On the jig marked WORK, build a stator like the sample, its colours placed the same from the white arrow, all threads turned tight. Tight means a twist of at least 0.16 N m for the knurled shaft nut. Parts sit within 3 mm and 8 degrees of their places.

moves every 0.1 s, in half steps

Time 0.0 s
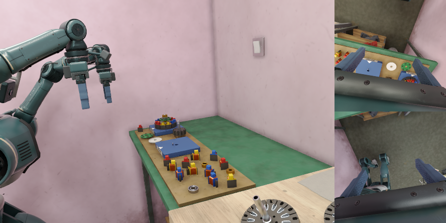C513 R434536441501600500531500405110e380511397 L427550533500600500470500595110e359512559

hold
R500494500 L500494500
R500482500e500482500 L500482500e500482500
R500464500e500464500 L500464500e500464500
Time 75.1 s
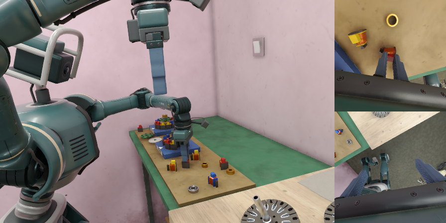C513 R495518366501600500503500400110e431494338 L507607482500600500467500406014e466553545

hold
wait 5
L500494500
L498486504500504500500
L494474513500510500500
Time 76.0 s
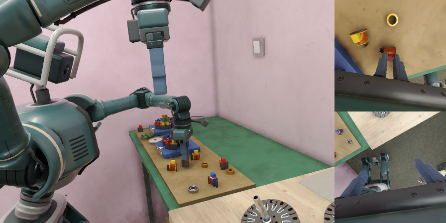C513 R495518366501600500503500400110e431494338 L507605483500600500465500406014e466553546

L488468526500520500500
L482462539500528500500
L477460551500532500500
L474460558501534502500
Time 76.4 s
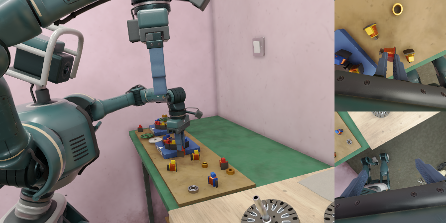C513 R495518366501600500503500400110e431494338 L503597492501600500447500415014e460550552

L472462559501536502500
L472462559500536500500
L472464561500536500500
L473468563500536500500
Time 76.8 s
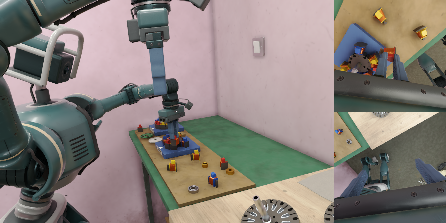C513 R495518366501600500503500400110e431494338 L497590505501600500426500432014e450549560

L472470561501536502500
L470472562501536502500
L471476564500536500500
L470484567500536500500
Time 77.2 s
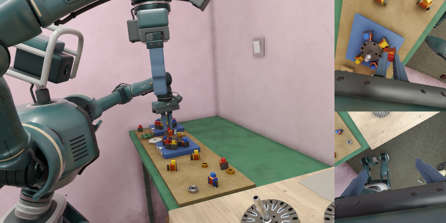C513 R495518366501600500503500400110e431494338 L491584518501600500411501454014e438549566

L469494565500536500500
L475512552501530502500
L486534532501520502500
L496544512500512500500
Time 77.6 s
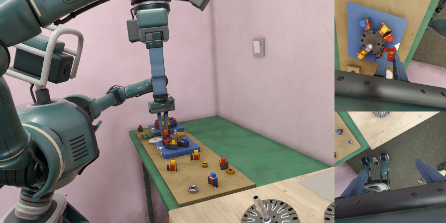C513 R495518366501600500503500400110e431494338 L487589527500600500404500471014e428551570

L499538503
L500524500
hold
hold
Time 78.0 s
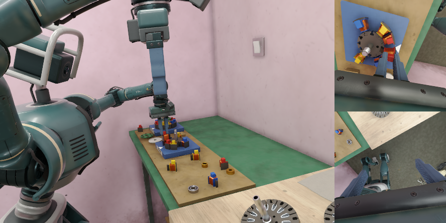C513 R495518366501600500503500400110e431494338 L487593528500600500404500473014e427552570

hold
L500502500
L499506498
L499510498
L500510500
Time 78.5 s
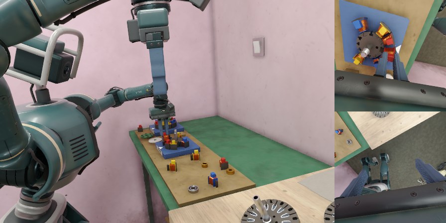C513 R495518366501600500503500400110e431494338 L487594527500600500404500472014e426553571

L500510500
L500510500
L500508500
L500508500
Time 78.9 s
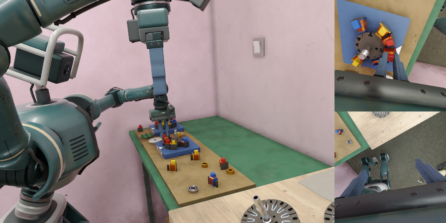C513 R495518366501600500503500400110e431494338 L487596527500600500404500472014e426553571

L500510500
L500510500
L500510500
L500508500
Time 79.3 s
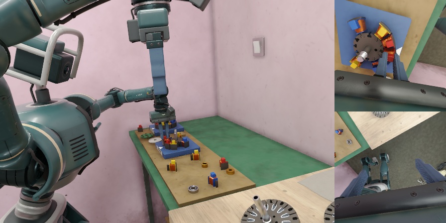C513 R495518366501600500503500400110e431494338 L487598527500600500404500472014e426554571

L500508500
L500510500
L500510500
L500510500
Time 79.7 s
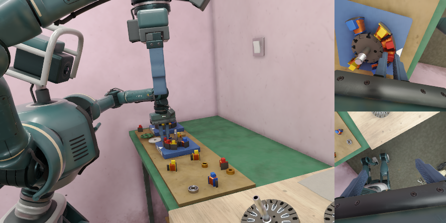C513 R495518366501600500503500400110e431494338 L487600527500600500404500472014e426554571

L500508500
hold
hold
L500502500500500500513
hold
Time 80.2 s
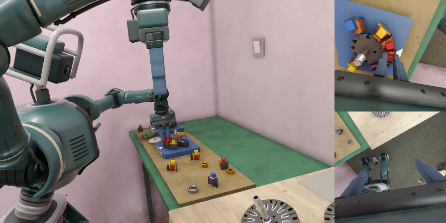C513 R495518366501600500503500400110e431494338 L487601527500600500404500472014e426554571

hold
hold
hold
hold
L500496500
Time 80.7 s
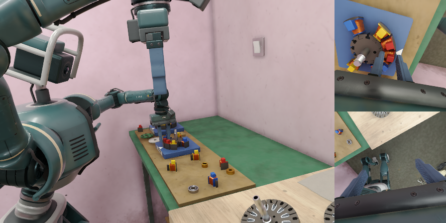C513 R495518366501600500503500400110e431494338 L487601527500600500404500472027e426554571

L500484500
L501470497e505488497
L502450485500504500500e517484494
L506440468501510502500e533478489
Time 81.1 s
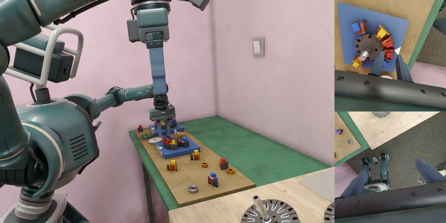C513 R495518366501600500503500400110e431493338 L487595526500600500404500473027e427552570

L512454434500516500500
L518476405500518500500
L518500391500518500500
L518516386500520500500
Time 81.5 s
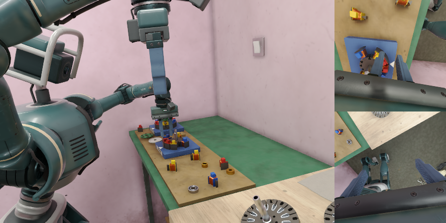C513 R495518366501600500503500400110e431494339 L490590506500600500401500487027e441549565

L517528389500520500500
L518534394500518500500
L518536405500516500500
L514536422498516501500e555504451
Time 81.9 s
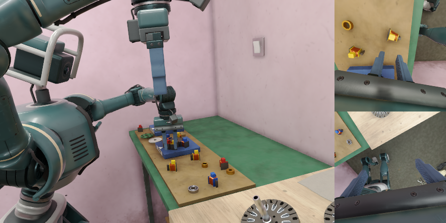C513 R495518366501600500503500400110e431494339 L494597485500600501400500500027e459550553

L509532445497512499500
L506528464499508498500
L503516482
L501506495
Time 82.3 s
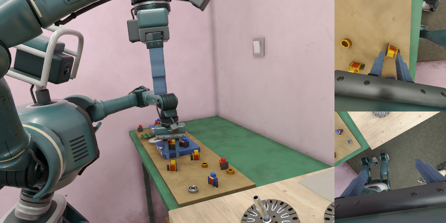C513 R495518366501600500503500400110e431494339 L495602478500600500400500505027e465551547

hold
hold
L500512500
L500524500500502500500
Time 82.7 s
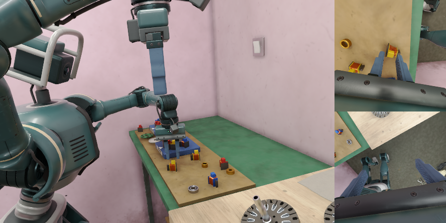C513 R495518366501600500503500400110e431494339 L495603478500600500400500505027e464552547

L498528501
L498522501
L500512500
hold
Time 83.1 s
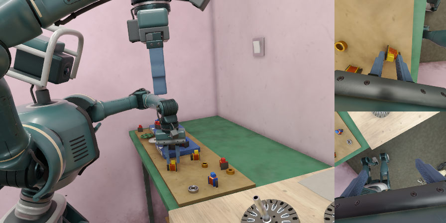C513 R495518366501600500503500400110e431494339 L495607478500600500400500506027e464554547

hold
L500500500
L500500500500500500473
hold
hold
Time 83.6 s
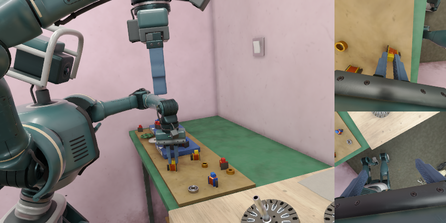C513 R495518366501600500503500400110e431494339 L495607478500600500400500506014e464554547

hold
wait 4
L500498500
L499492503500504500500
L501482506500508500500
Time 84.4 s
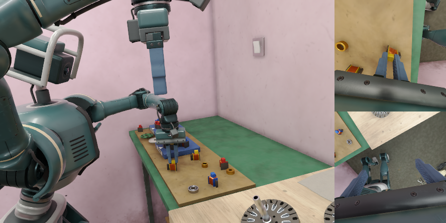C513 R495518366501600500503500400110e431494339 L495606478500600500400500507014e464554547

L504474514500516500500
L506470525500526500500
L507466535500534500500
L509464541500538500500
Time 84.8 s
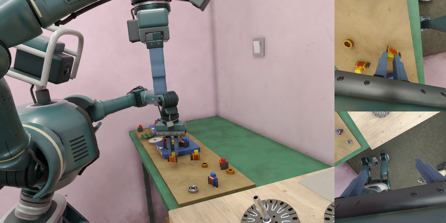C513 R495518366501600500503500400110e431494339 L496600483500600500403500524014e462551550

L510464543500538500500
L511466545501538502500
L511468545501540502500
L510470548500540500500
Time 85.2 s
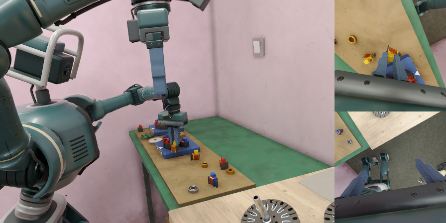C513 R495518366501600500503500400110e431494339 L498592494500600500415500553014e457550554

L510470548500540500500
L510472548500540500500
L511474549500540500500
L511476549500540500500
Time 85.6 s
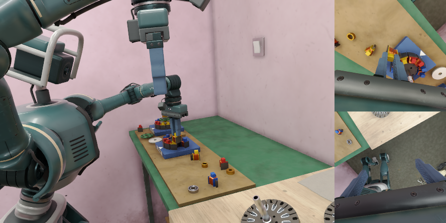C513 R495518366501600500503500400110e431494339 L500587504500600500434500575014e452549558

L510480552500540500500
L511486554500540500500e479492512
L511498554502540499500
L510512548502538499500
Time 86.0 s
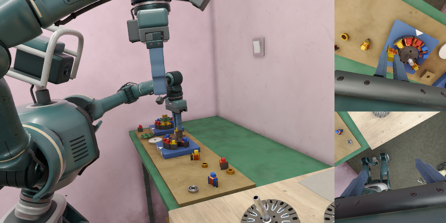C513 R495518366501600500503500400110e431494339 L503585515500600500458500591014e447548561

L508524533500534500500
L505530516500526500500
L500532504500514500500
L498528501500506500500
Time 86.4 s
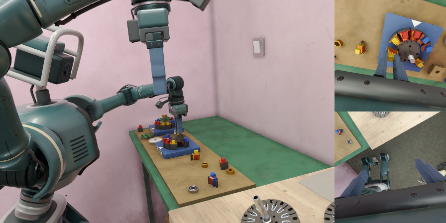C513 R495518366501600500503500400110e431494339 L504591518500600500473500596014e445551563

L500518500
L500506500
hold
hold
L500502500
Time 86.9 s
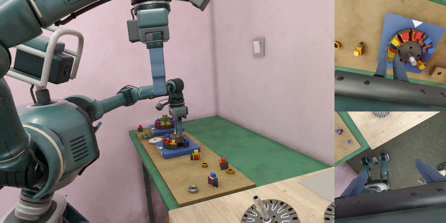C513 R495518366501600500503500400110e431494339 L504593518500600500474500596014e445551563

L500506500
L499510498
L499510498
L500510500
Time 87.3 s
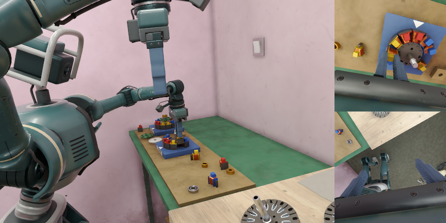C513 R495518366501600500503500400110e431494339 L504595518500600500473500596014e445552563

L500510500
L500512500
L500512500
L500512500
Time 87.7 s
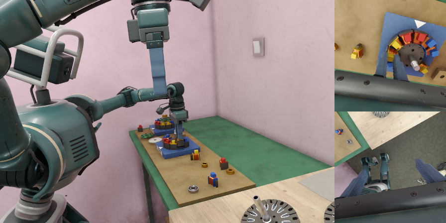C513 R495518366501600500503500400110e431494339 L504597518500600500473500596014e444553563

L500510500
L500510500
L500510500
L500512500
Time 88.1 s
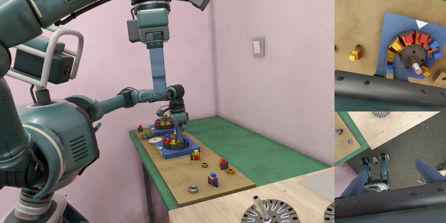C513 R495518366501600500503500400110e431494339 L504600518500600500473500596014e444554563

L500512500
L500508500
hold
hold
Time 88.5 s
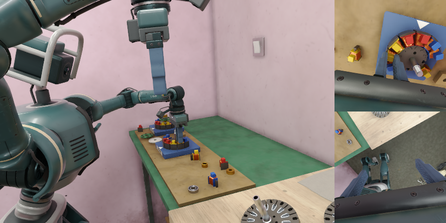C513 R495518366501600500503500400110e431494339 L504601518500600500473500596014e444554563

L500502500500502500513
hold
L500500500500500500500
L500500500
hold
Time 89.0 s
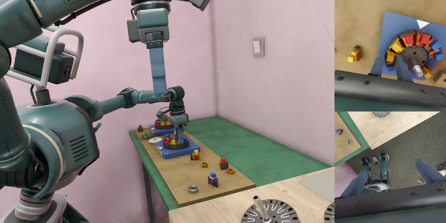C513 R495518366501600500503500400110e431494339 L504601518500600500474500597027e444554563

hold
L500492500
L500480500
L508464490
L521452476500502500500
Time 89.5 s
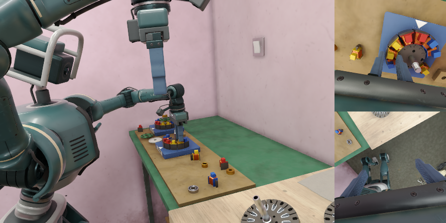C513 R495518366501600500503500400110e431494339 L504597518500600500474500597027e445553563

L538454454
L556466434501502502500
L568482422500504500500e579482436
L570496418500504500500e576484429
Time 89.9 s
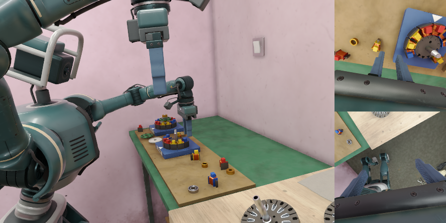C513 R495518366501600500503500400110e431494339 L515590505500600500476500597027e459550553

L570506418
L568514419500502500500
L569518421499504498500
L569524421501504497500
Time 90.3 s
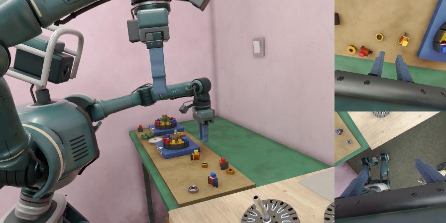C513 R495518366501600500503500400110e431494339 L529592488499600500478500598027e472549536

L563530427
L554536435500502500500
L542536454499502498500
L527534472499502498500
